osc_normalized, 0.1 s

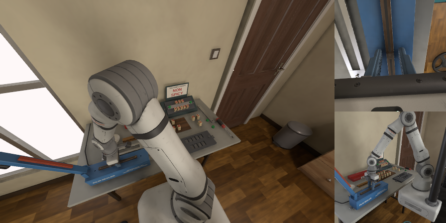R 355 294 86, 1 1 -100, -100 -2 -1, 30. Base. Camera 2 123 724, 70 -24 -67, -33 -94 0

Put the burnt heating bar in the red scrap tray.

[0.001, 0.000, -0.002, 0.000, 0.000, 0.000, 0.99, 0.000, 0.000, 0.000]
